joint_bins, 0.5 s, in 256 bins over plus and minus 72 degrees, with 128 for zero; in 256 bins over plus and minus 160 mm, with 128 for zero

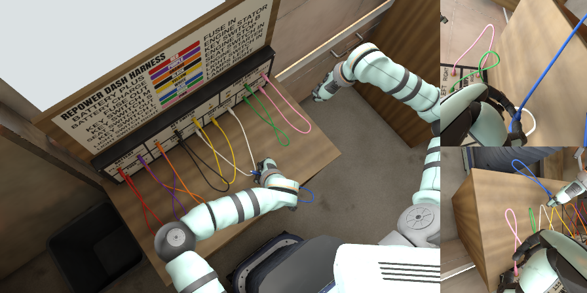R joints 45 74 -14 105 119 -105 -54, 520 -364 164, 57 -31 -76, -22 84 -50, 10, tips 14 23 90, 15 56 92, 6 36 62. L joints 95 21 -87 107 72 -95 78, 437 -76 48, 29 37 -88, -59 79 14, 1, tips 14 -29 90, 16 -47 92, 6 -38 53. Torso joints 208. Base. Camera 302 155 1075, 25 -18 -95, -59 -81 0

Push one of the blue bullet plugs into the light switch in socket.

128 128 128 128 128 128 128 33 128 128 128 128 128 128 128 128 128 128 129 142 101 135 162 60 0 129 124 126 129 131 125 128 128 128 128 128 128 128
